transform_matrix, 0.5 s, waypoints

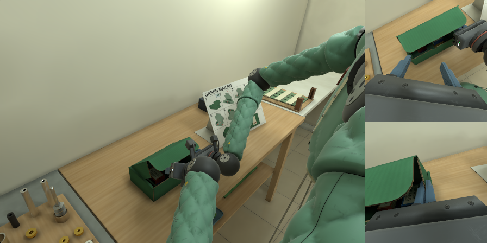R 606 -50 111, 95 -20 -23, -21 -98 -1, 2. L 517 159 186, 63 -39 -67, -71 -64 -30, 75. Base. Camera 179 661 770, 47 -71 -53, -83 -56 2
right matrix: 0.219 -0.212 0.952 0.606 -0.057 -0.977 -0.205 -0.050 0.974 -0.009 -0.226 0.111; gripper: 0.002
left matrix: 0.305 -0.711 0.634 0.517 -0.665 -0.636 -0.393 0.159 0.682 -0.302 -0.666 0.186; gripper: 0.075
base: 0.000 0.000 0.000

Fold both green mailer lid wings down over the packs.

right matrix: 0.217 -0.214 0.952 0.606 -0.060 -0.977 -0.206 -0.050 0.974 -0.012 -0.225 0.110; gripper: 0.000
left matrix: 0.142 -0.920 0.366 0.556 -0.914 -0.264 -0.310 0.113 0.381 -0.290 -0.878 0.210
